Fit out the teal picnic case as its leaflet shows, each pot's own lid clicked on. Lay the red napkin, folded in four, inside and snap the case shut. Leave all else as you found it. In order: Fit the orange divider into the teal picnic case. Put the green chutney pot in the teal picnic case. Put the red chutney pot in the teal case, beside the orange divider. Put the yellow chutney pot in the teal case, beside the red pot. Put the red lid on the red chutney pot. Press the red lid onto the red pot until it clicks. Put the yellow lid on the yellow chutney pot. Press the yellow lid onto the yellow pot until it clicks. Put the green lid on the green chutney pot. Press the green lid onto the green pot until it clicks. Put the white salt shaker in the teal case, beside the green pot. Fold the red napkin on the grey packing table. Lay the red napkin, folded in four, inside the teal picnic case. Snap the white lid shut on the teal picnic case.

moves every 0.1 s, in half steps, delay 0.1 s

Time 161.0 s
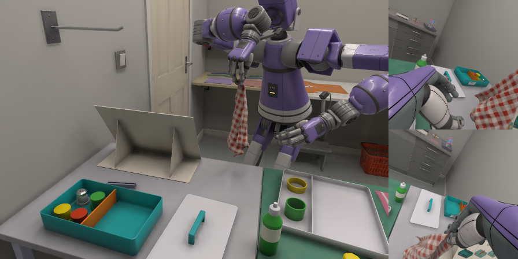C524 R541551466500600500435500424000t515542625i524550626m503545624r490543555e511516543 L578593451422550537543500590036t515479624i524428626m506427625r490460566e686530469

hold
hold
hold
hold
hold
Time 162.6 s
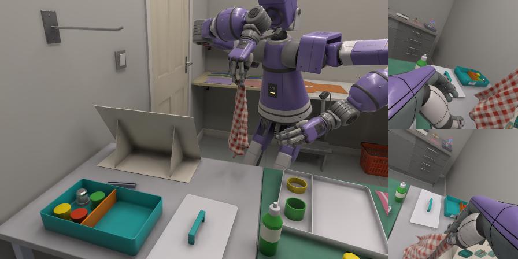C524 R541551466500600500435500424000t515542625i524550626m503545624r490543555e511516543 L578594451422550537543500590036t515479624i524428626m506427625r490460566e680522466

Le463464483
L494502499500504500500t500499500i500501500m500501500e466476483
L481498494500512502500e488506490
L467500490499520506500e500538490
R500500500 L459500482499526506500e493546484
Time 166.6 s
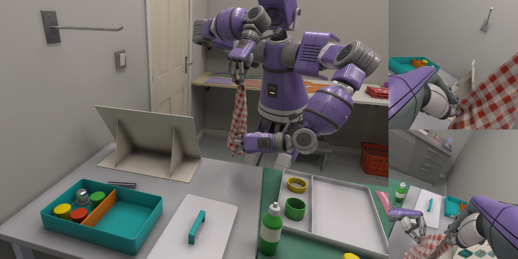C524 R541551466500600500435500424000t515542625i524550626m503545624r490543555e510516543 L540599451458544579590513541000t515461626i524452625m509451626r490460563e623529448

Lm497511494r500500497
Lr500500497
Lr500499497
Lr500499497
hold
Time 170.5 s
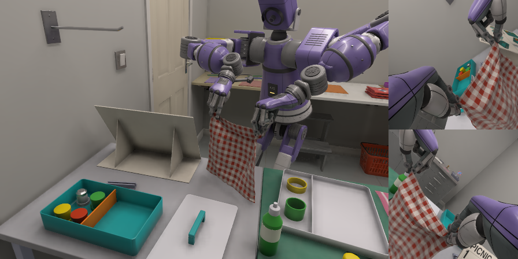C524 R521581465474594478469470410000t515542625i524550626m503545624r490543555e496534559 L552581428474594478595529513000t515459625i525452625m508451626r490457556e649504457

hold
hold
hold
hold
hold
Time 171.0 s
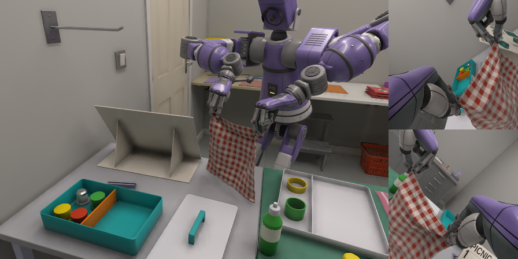C524 R521581465474594478469471410000t515542625i524550626m503545624r490543555e496534559 L552581428474594478595529513000t515459625i525452625m508451626r490457556e649504457

hold
R498518498500502500500 L503518494
R500534498 L508534491
R516546511501506496500 L522546504502500500500
R534546527501510494500 L537546521504500503500
R546546537501512494500e508526489 L548546536
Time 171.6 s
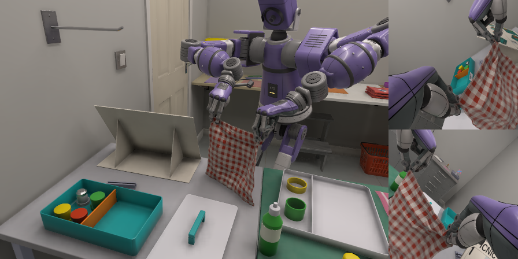C524 R522586466474594479467471410000t515542625i524550626m503545624r490543555e496537558 L554587427474594479595529513000t515459625i525452625m508451626r490457556e651510455

R549544540501514494500e511526486 L549544540502502502500
R546542537501514494500e513530486 L547544540504502503500
R545548539501512492500e513538486 L547548540
R548544538501512494500e515536485 L548544538504500503500
R547546540501514494500e517540483 L550544538
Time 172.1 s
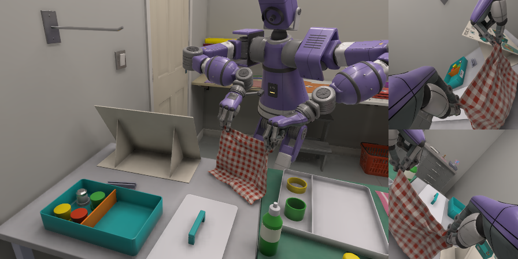C524 R534598475478596482455474414000t515542625i524550626m503545624r490543555e499545555 L566598437471594481594531513000t515459625i525452625m508451626r490457556e667524457

R548542538501514494500e519540483 L550542538504502503500
R544544537501512492500e519542485 L546544537
R537536531501510494500e518534489 L535536531504500503500e557578545
R530528526501508496500 L527528528e548578546
R526522521501506496500 L528524522502502500500e537550540
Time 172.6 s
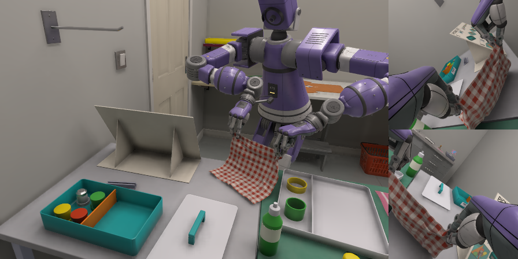C524 R546610486482597485444477420000t515542625i524550626m503545624r490543555e505557551 L578610447469594484593534514000t515459625i525452625m508451626r490457556e684544468

R525526519501506496500 L529526520e527530532
R523522519501506496500 L523520517e522516524
R518516514500506498500 L518516514500500500500
hold
hold
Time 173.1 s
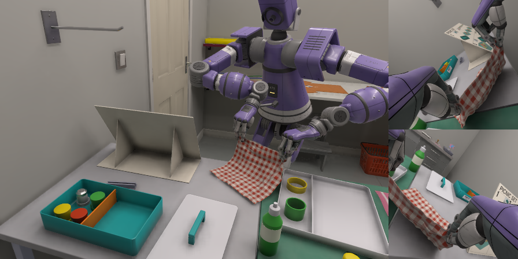C524 R552615490484598486440479423000t515542625i524550626m503545624r490543555e508562549 L584615452469594485593533513000t515459625i525452625m508451626r490457556e689549474

R498500500
L500500500
hold
hold
hold
R493504495502502498500 L491504494502500498500
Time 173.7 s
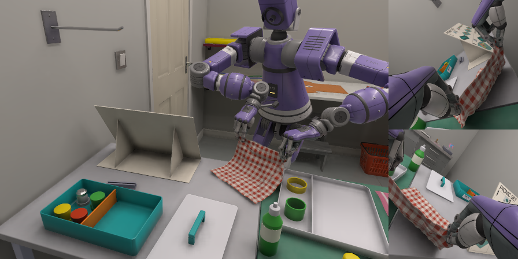C524 R552615490484598487439479423000t515542625i524550626m503545624r490543555e508562549 L584615452469594485593533513000t515459625i525452625m508451626r490457556e689549474

R486506487503502496500 L482506488
R481508484503504496500 L479508484503500496500
R481508484503504496500 L479508482501498494500
R481508484505504497500 L482508478501498494500
R479508482505504495500 L478508477501498494500
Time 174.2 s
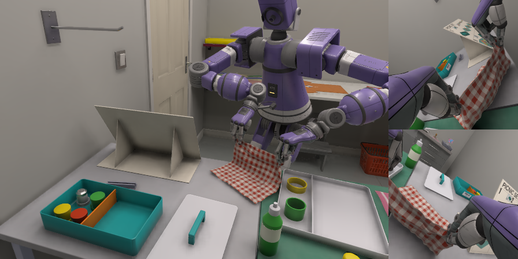C524 R548617487486599490436483425000t515543625i524550626m503545624r490543555e507562550 L579617448472595486594530515000t515459625i525452625m508451626r490457556e683549468

R475510479505506495500e498494502 L474510477501500494500
R475510479503506494500e498494500 L471510480503500494500
R475510479503506496500e498496500 L472510478503500494500
R463516469505508493500 L459516468504500491500
R451522456510510490500 L444520453503498486500
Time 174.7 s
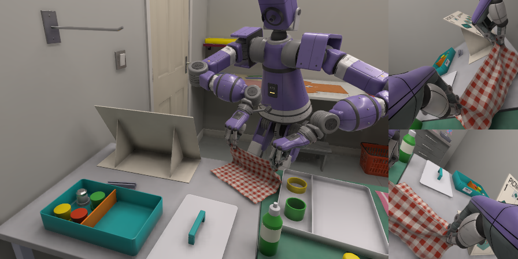C524 R542619482489599494432489427000t515543625i524550626m503545624r490543555e506561551 L573620443477597488596524515000t515459625i525452625m508451626r490457556e678558467

R441528448510512490500 L433526447505498483500
R442530450508512491500e510500488 L434530449507496483500
R447538457505510493500e512504488 L441536454507494485500
R456542465 L454542465509490487500
R472548478 L470546476509490487500
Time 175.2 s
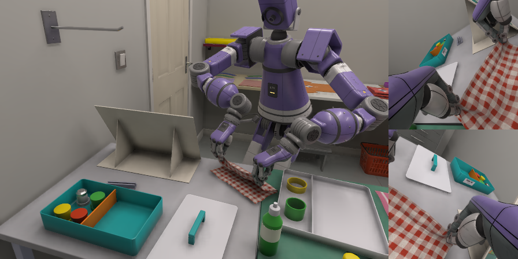C524 R528628470498600503425500434000t515543625i524550626m503545624r490543555e508562549 L558628430491599494598510519000t515459625i525452625m508451626r490457556e657575463

R484550489500500500500 L482548486508492489500
R496546497 L495546495506496491500
R504538503 L504538501503498493500
R506524503t501513495i498494497m502498498r500499502 L504524501t502485494i497504498m498507496r500501502
R500508500t500499498i500506501m502508500r500499505 L500508500t501499498i499494501m499496498r500502506
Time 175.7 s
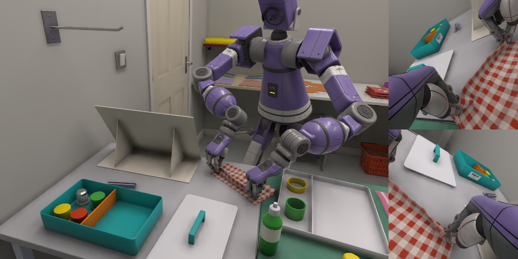C524 R526639468498600503425501434000t515543624i524550626m503545624r490543555e512568548 L556639428500600500597500524000t515459625i525452625m508451626r490457556e646581463

R493502497t499488500i500513500m502517501r500500507 L494502497t500511499i500485501m500487500r500502506
R489500492t499484500m501519501r500500507 L489500492t500513499i500483501m499483500r500501506
R486500489t498485501i499511499m501516501r500499505 L486502489t500512500i500485500m499486500r500501505
R482500486t500493500i499505499m501506500r500498504e501492492 L482502488t500505500i500493499m499494499r500501504
R479500484t500498501e502490490 L477502483m499499500
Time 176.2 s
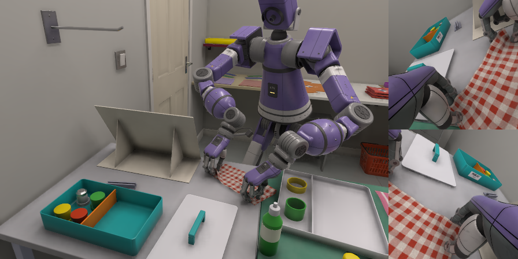C524 R523639467498600503425500434022t515528624i524565625m506566625r490541565e512568548 L553640427500600500597500524022t515472624i524434626m507434625r490459565e643581463

R475500481t500501500m500499500r500499501 L475500481i500501499
R473498481t500501500 L473498481
R473494481 L473492481
R479478484 L477476483
R484458487 L482458488
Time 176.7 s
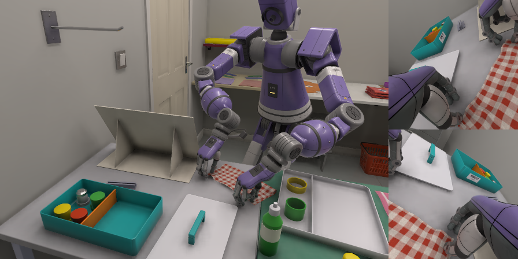C524 R517639462498600503425501434022t515528624i523566625m506566625r490540566e513567546 L547639422500600500597500524022t515472624i524435625m506435625r490460566e635582462

R489444494 L491444492
R496442497e484466501 L497442495
R500460500 L500460500
R500482500 L500482500
hold
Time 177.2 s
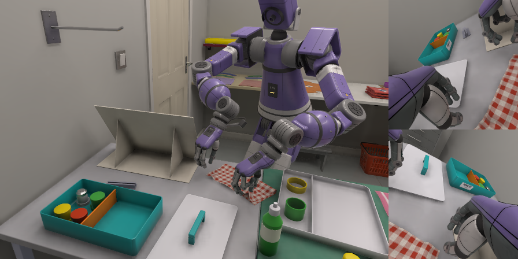C524 R515627461498600503425500434022t515528624i523566625m506566625r490540566e510560545 L545627421500600500597500524022t515472624i524435625m506435625r490460566e634577460

hold
hold
Re505522507
Re512550514
R500502500e519564518
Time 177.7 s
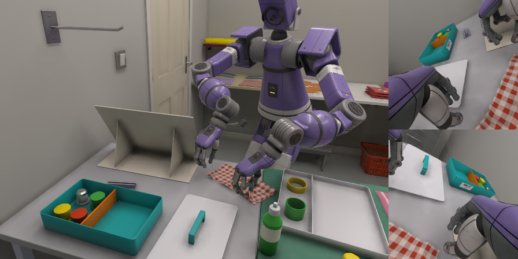C524 R515627460498600503425500434022t515528624i523566625m506566625r490540566e510562546 L545627420500600500597500524022t515472624i524435625m506435625r490460566e634577460

Re525566517
Re532564514
Re536560513
R500500500e543558510
Re549554507
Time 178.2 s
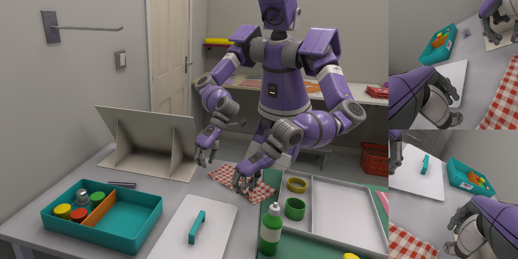C524 R515627460498600503425501434022t515528624i523566625m506566625r490540566e520581550 L545627421500600500597500524022t515472624i524435625m506435625r490460566e634577460

Re552550504
Re557546501
Re561542499
Re566534496
Re556524494
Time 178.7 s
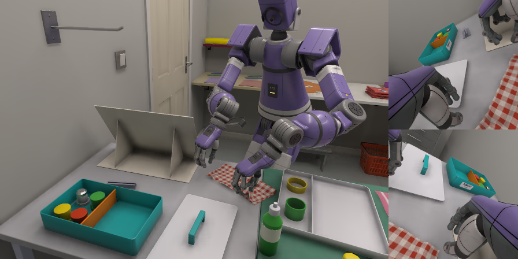C524 R515627461498600503425501434022t515528624i523566625m506566625r490540566e531590550 L545627421500600500597500524022t515472624i524435625m506435625r490460566e634578460

hold
hold
hold
R500500500
Lt500502500i500498500m500498500
R508496514498498502500 L501500506500506500500t500507500i500493500m500493500
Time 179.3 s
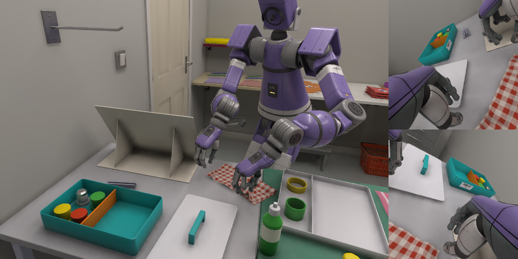C524 R515627461498600503425500434022t515528624i523566625m506566625r490540566e538593550 L545627421500600500597500524023t515472624i524434625m506434625r490460566e634577460

R520492532495498503500e485520536 L500498512500512500500t500513500i500487500m500487500
R534488555495496505500e483532558 L500496522500520500500t500516500i500484500m500484500
R545484576493494507500e492542574 L501496529498528502500t500512500i500488500
R545488594490492510500e499548593 L502496535498534502500t500507500
R533494604488490510500 L503496537498536502500
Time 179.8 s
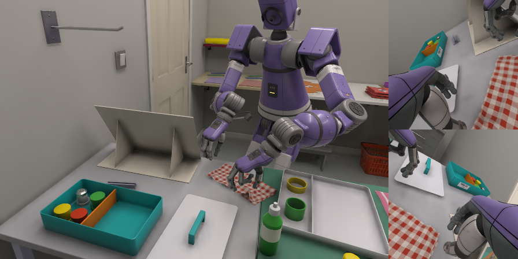C524 R523624473493600497428493431022t515528624i523566625m506566625r490540566e536600561 L545626425500600499600500508057t515489624i524417625m506417625r490460566e635577460

R512508608488490510500 L501496537498536500500
R493518611486490510500e498528640 L501496539498536500500
R481524608486490510500e494512650 L499494538498536500500
R476526607486490512500e487492654 L501496537500536500500
R474528607484490511500e482474657 L501496537500538502500
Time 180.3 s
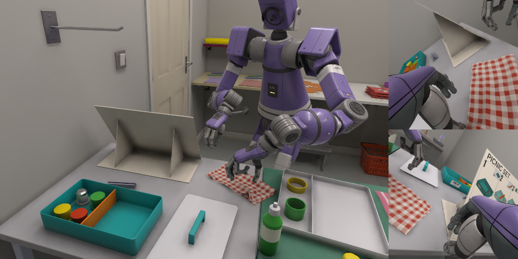C524 R523627500484597483436477427022t515528624i523566625m506566625r490540566e535608594 L545625435499600497597500475060t515491624i524416625m506416625r490460566e635577460

R473530609484490509500e484456658 L501496537498538502500
R476528605484490509500e489440646 L501496537498536500500
R473528609484490511500 L501494537498536500500
R474528605484490511500 L503500537498536500500
R474528605484490511500 L503502537498536502500
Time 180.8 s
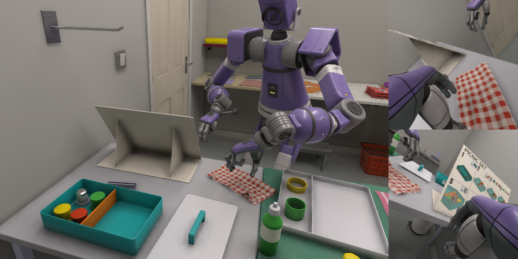C524 R515634528477592467445460426022t515528624i523566625m506566625r490540566e532595634 L546624445497600496583500445060t515491624i524416625m506416625r490460566e633577459

R474528605484490511500 L502512535500534500500
R476528603484488511500 L500524533500532500500
R482524586488490508500e591474556 L500526522500522500500
R489518559493494505500e592502528 L502520511500510500500
R491512539493498505500e605524506 L502514502
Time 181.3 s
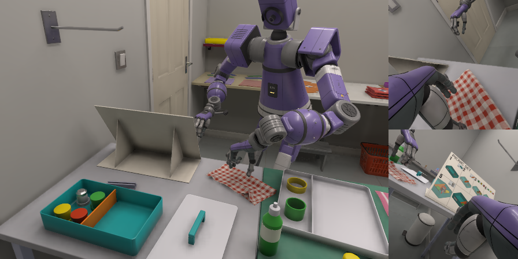C524 R509639552474585454457447427022t515528624i523566625m506566625r490540566e545580657 L546628453495600496566500425060t515491624i524416625m506416625r490460566e630579461

R488510530495498505500e639550477 L500514500500502500500
R489510535497498504500e661562443 L500510500
R495512540498498502500e634552436 L500512502
R493516549495496503500e585532447 L500510500
R483522566491492506500
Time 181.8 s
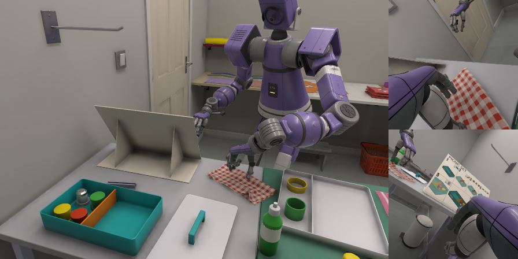C524 R507643563473582449460443428022t515528624i523566625m506566625r490540566e582592647 L546632453495600496565501424060t515491624i524416625m506416625r490460566e629580461

R480518572486492508500
R485514558489494506500
R491508535493498505500
hold
R500500502500500500500
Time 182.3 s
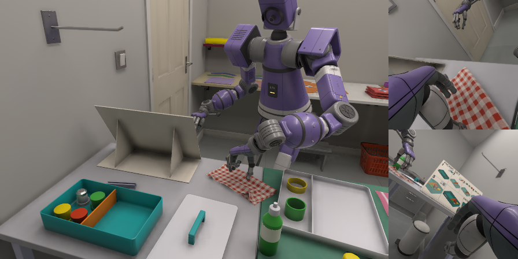C524 R504646575471576442466435432022t515528624i523566625m506566625r490540566e586595643 L546632453495600496565500424060t515491624i524416625m506416625r490460566e629580461

hold
R500500500
L500506500
L502518498
L502528498
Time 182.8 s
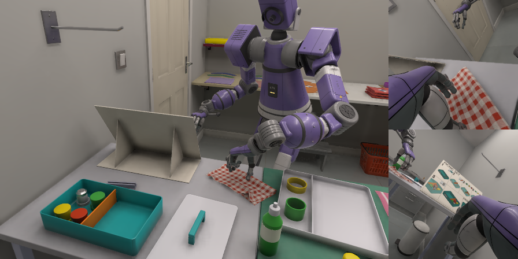C524 R503646575471576442466435432022t515528624i523566625m506566625r490540566e586595643 L546633453495600496565500424060t515491624i524416625m506416625r490460566e629580462

L500534498
L500532500
L500526502
L500516500
L500506500
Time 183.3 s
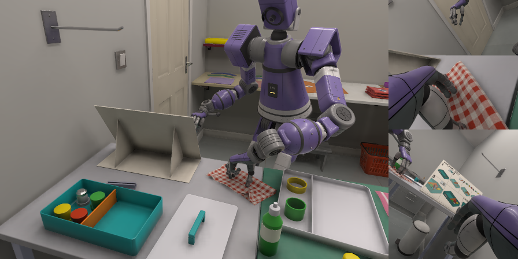C524 R504646575471576442466435432022t515528624i523566625m506566625r490540566e586595643 L546640453495600496565501424060t515491624i524416625m506416625r490460566e628583464

hold
Lt500496500i500503500m500503500
Lt500494500i500506500m500505500
Lm500505500
Lt500495500i500505500m500505500
Lt500496500i500505500m500505500
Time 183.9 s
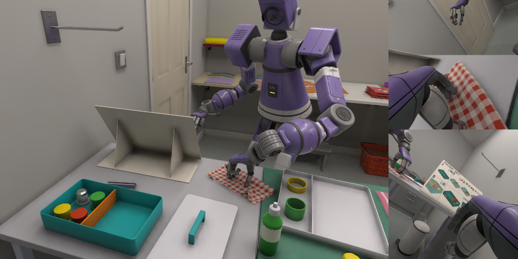C524 R504646575471576442466435432022t515528624i523566625m506566625r490540566e586595643 L546640453494600496565501424051t515486624i524420625m506421625r490460566e628583464

Lt500496500m500505500
Lt500496500i500505500m500505500
Lt500496500m500505500
Lt500496500i500504500m500505500
Lt500496500i500505500m500505500
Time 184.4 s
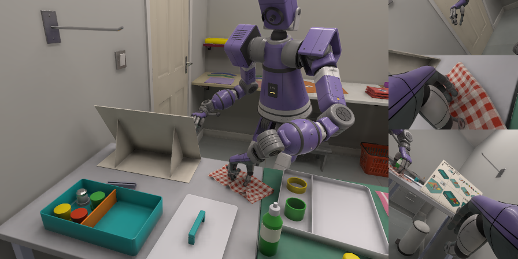C524 R504646575471576442466435432022t515528624i523566625m506566625r490540566e586595643 L546640453494600496565501424040t515481624i524424625m506428625r490460566e628583464

Lt500496500m500505500
Lt500496500i500504500m500505500
Lt500496500i500504500m500505500
Lt500495500i500504500m500505500
Lt500495500i500504500m500505500
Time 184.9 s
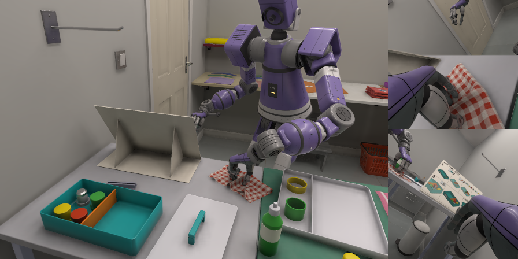C524 R504646575471576442466435432022t515528624i523566625m506566625r490540566e586595643 L546640453494600496565501424029t515476624i524429625m506436626r490460566e628583464

Lt500495500i500504500m500505500
Lt500495500i500504500m500506500
Lt500495500i500504500m500506500
Lt500495500i500504500m500506500
Lt500495500i500504501m500506500
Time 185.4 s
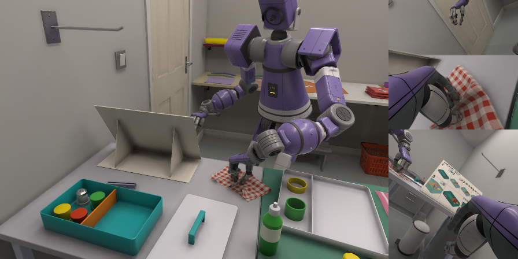C524 R504646575471576442466435432022t515528624i523566625m506566625r490540566e586595643 L546640453494600496565501424013t515468625i524436625m506445626r490460566e628583464

Lt500495499i500504500m500506499
Lt500494500i500505500m500506500
Lt500495500i500506500
Lt500495500
Lt500492500i500506500m500502499
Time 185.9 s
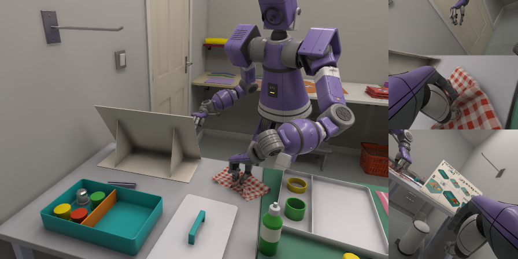C524 R504646575471576442466435432022t515528624i523566625m506566625r490540566e586595643 L546640453494600496565501424003t515464625i524442626m506450627r490460566e628583464

L502506498t500497499i500507499
Li499507499
Li499507498
Lt500494498i499504499m500503498
Lt501487497i499503499m500506497r500500499
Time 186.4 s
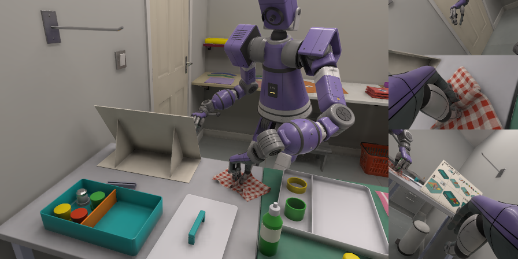C524 R504646575471576442466435432022t515528624i523566625m506566625r490540566e586595643 L546640453494600496565501424000t515464625i524450625m506450626r490460566e628583463

Lt502481494i498505498m499509496r500500497
Lt502477492i497508497m498511495
Li497508496m498511494r500500497
Lr500500497
hold
Lr500500497
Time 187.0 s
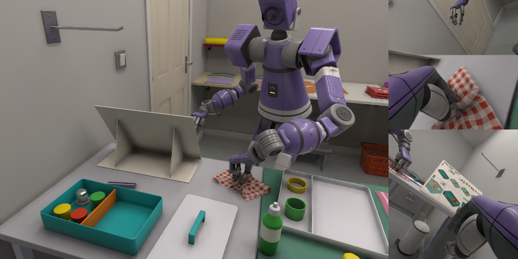C524 R504646575471576442466435432022t515528624i523566625m506566625r490540566e586595643 L546640453494600496565501424000t514462625i523449625m506450626r490460562e628583463

hold
L502502500r500499497
L502482500e508488491
L502458500498500500500r500499498
L500432500498500502500r500499498
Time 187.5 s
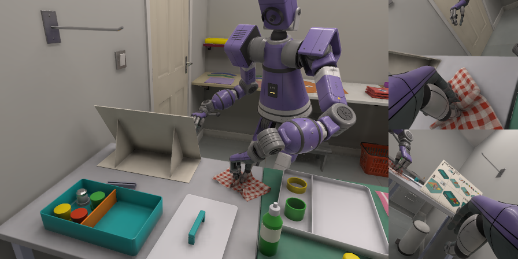C524 R503646575471576442466435432022t515528624i523566625m506566625r490540566e586595643 L546636453495600495565500424000t515462625i523449625m507450627r490459557e629581462

L500420502497502504500
L500412500497502504500r500499499
L500414500497500504500r500499500
L505414497498498502500
L514422492500494500500
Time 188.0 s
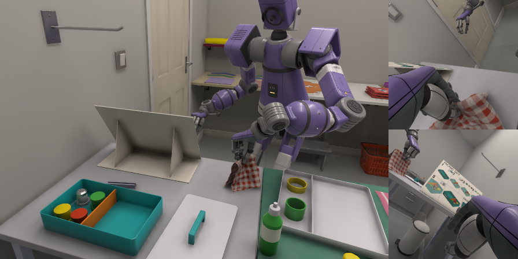C524 R503646575471576442466435432022t515528624i523566625m506566625r490540566e586595643 L547614453492599492565499424000t515462625i523449625m507450627r490457556e633574458

L535438474502486500500
L559458458504478499500
L573474449507472497500
L576480445507468495500e572468497
L576482445507468495500
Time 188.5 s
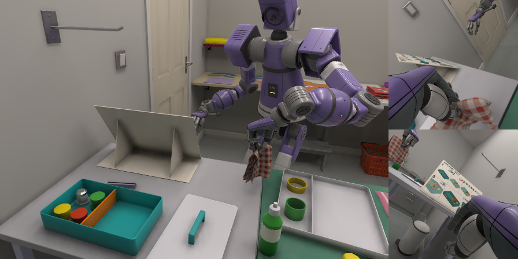C524 R504646575471576442466435432022t515528624i523566625m506566625r490540566e586595643 L559604444494600494577501437000t515462625i523449625m507450627r490457556e643569456

L575482447505470495500
L575484447505470495500
L571484450507472495500
L556488460505478497500
L540490469503484496500
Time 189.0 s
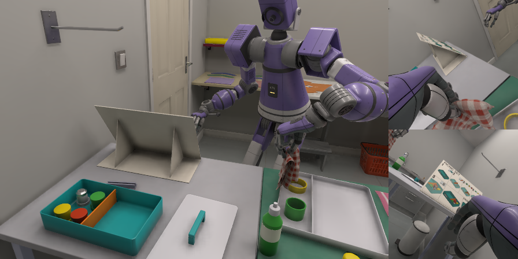C524 R504646575471576442466435432022t515528624i523566625m506566625r490540566e586595643 L578599430499600499591500459000t515462625i523449625m507450627r490457556e660560457

L519496485
hold
L500500500
hold
hold
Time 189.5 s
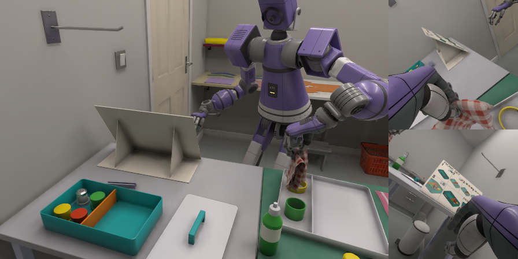C524 R503646575471576442466435432022t515528624i523566625m506566625r490540566e586595643 L582598428500600499593499464000t515462625i523449625m507450627r490457556e663558458

hold
hold
hold
hold
hold
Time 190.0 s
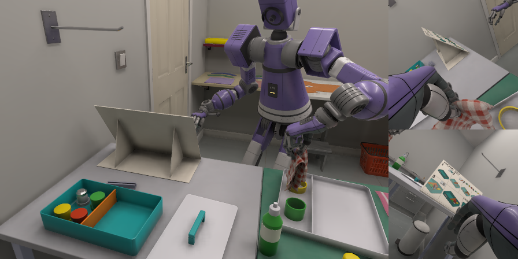C524 R504646575471576442466435432022t515528624i523566625m506566625r490540566e586595643 L582598428500600499593499464000t515462625i523449625m507450627r490457556e663558458

hold
B502499500
B508498499
B517495497
B528492494
B539488492
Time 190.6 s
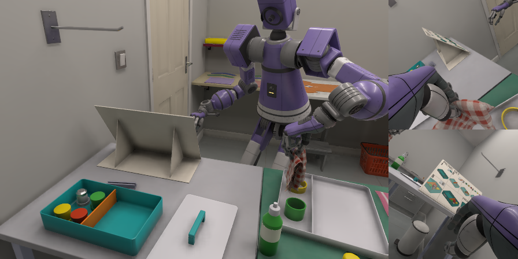C524 R501645574471576442466435432022t515528624i523566625m506566625r490540566e583595641 L579598427500600499593500463000t515462625i523449625m507450627r490457556e660558456

B548486491
B555484490
B560482489
B565480488
B566480488
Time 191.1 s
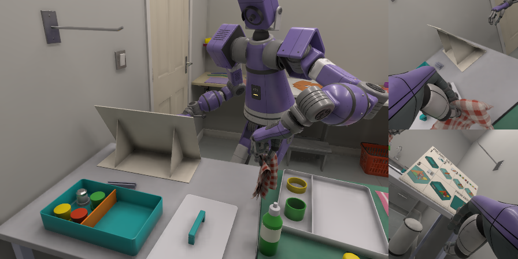C524 R475645564469576443463435433022t515528624i523566625m506566625r490540566e556595627 L547598414500600499592500460000t515462625i523449625m507450627r490457556e625558439

B566480488
B565481488
B560482489
B554484490
B547486491
